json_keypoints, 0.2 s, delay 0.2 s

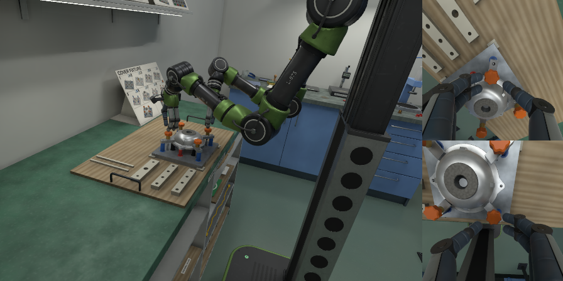R 441 -71 145, 0 0 -100, 17 -99 0, 35, tips 0 -27 145, 12 25 147, -12 25 146. L 573 57 144, 0 0 -100, 76 -64 0, 34, tips 0 26 145, 12 -25 146, -12 -25 146. Base. Camera 142 983 560, 23 -88 -41, -94 -31 12
{"right": {"points": [440.5, -70.8, 265.0, 436.5, -43.8, 144.9, 445.6, -97.7, 145.0], "thumb": [0.0, -26.6, 145.4], "index": [11.5, 25.2, 146.7], "middle": [-11.5, 25.1, 146.3]}, "left": {"points": [572.7, 56.6, 264.4, 593.5, 39.2, 144.4, 552.4, 73.9, 144.4], "thumb": [0.0, 25.9, 145.1], "index": [11.5, -25.2, 146.4], "middle": [-11.5, -24.8, 146.1]}, "base": [0.0, 0.0, 0.000]}

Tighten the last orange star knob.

{"right": {"points": [440.1, -70.2, 260.6, 435.5, -43.6, 140.6, 445.9, -96.9, 140.6], "thumb": [0.0, -26.5, 145.5], "index": [11.5, 25.1, 146.8], "middle": [-11.5, 24.7, 146.2]}, "left": {"points": [572.4, 57.0, 261.1, 593.7, 40.1, 141.1, 551.4, 74.0, 141.1], "thumb": [0.0, 26.2, 145.1], "index": [11.5, -24.7, 146.3], "middle": [-11.5, -24.1, 146.0]}, "base": [0.2, 0.0, 0.000]}
